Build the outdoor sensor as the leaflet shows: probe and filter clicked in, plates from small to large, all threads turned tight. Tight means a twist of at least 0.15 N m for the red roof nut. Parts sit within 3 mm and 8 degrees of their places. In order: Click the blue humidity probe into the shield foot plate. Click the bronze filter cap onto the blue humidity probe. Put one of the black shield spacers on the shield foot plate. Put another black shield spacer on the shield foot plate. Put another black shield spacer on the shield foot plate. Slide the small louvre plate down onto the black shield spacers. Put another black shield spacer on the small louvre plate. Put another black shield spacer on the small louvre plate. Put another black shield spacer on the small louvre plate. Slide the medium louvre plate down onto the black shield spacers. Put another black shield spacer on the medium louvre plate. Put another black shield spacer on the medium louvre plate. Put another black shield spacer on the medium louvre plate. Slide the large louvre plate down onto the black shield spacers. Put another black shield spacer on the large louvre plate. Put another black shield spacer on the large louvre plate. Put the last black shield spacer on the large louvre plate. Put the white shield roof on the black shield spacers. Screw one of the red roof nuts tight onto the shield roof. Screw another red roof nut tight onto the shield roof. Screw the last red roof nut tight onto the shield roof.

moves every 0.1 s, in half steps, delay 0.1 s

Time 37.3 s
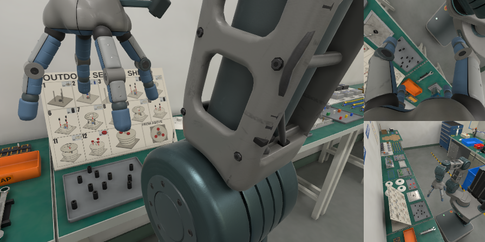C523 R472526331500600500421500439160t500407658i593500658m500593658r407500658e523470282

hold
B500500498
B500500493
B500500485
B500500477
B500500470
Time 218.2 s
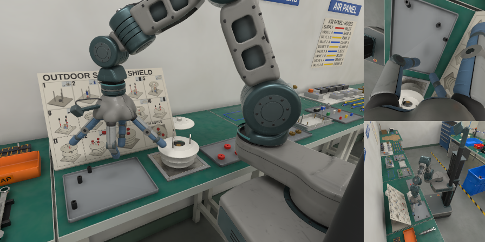C523 R459579381501600500494500600035t500475658i624500638m500529658r376500638e520477370

R436520468501490502500t500503498m500495498
R435518466501490502500t500507497i498500502m500490496r503500502
R437518467499488503500t500499500i500500499m500498500r501500500
R450522474499490503500t500498501r499500499
R463524482501494502500m500503502
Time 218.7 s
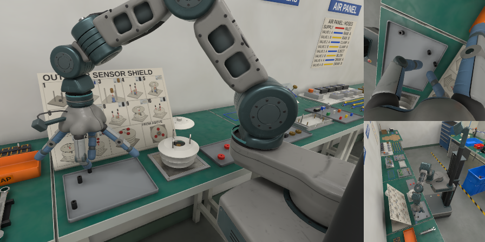C523 R442584372500600500484500599019t500481656i623500639m500519656r378500639e505484366

R478524490
R492524494500498500500
R500516500
hold
hold
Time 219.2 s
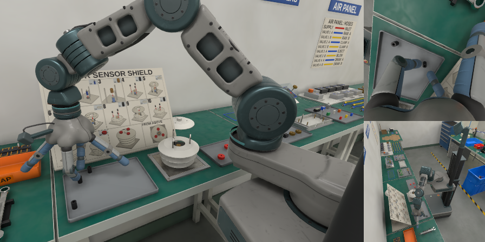C523 R436590369500600500481500598025t500478657i624500638m500522657r375500637e499489364

hold
R500512500t500504500m500495500
R500524500
R500526500t500504500m500495500
R500520500t500504500m500495500
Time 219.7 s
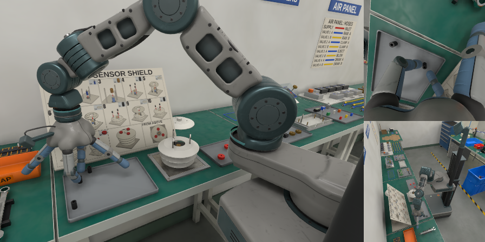C523 R436593369500600500481500598019t500481657i624500638m500519658r375500637e498490364

R500512500t500504500m500495500
Rt500504500m500495500
Rt500504500m500495500
R500496500m500497500
R500476500t500503498i499500500m500494496r502500502
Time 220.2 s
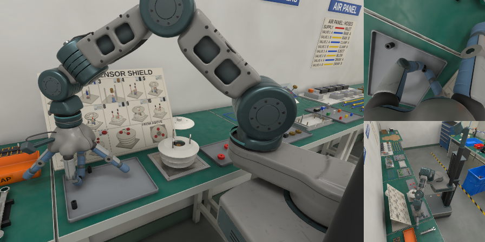C523 R436596369500600500481500598009t500486658i624500638m500514658r375500637e497491364

R503450501t500506496i496500503m500488493r506500505
R517424507501496502500t500509494i493500506m500484490r507500506
R536414516500492500500t500509495i493500505r507500506
R561426527500486500500i493500505m500486492r507500505
R581450538499480498500i493500505r507500505
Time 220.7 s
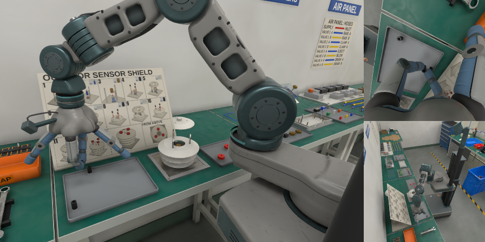C523 R440581371499600500478500598006t500487656i618500643m500512657r382500643e505484365

R595470544499478498500i493500505r507500505e585466532
R600480544499478498500i493500505r507500505
R600484544499478498500i493500505r507500505
R597484543499476498500i493500504r507500504
R598484545499476498500i493500504r506500503
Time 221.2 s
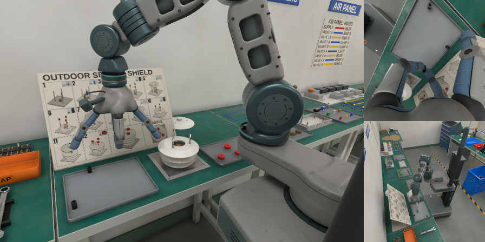C523 R464572382499600500459499591006t500487656i608500650m500512657r392500650e528474371

R600484544499478498500i492500504r504500502
R599484543499478498500r505500502
R597484543499478498500i495500503r505500503
R598484545499476498500
R596484546499478498500
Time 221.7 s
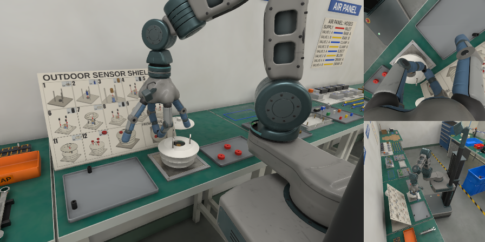C523 R491568393499600500441500580006t500487656i599500655m500512657r400500654e552469375

R588486540500480500500
R573494532502482499500
R546512519r499500499
R520528511499496498500
R506524505
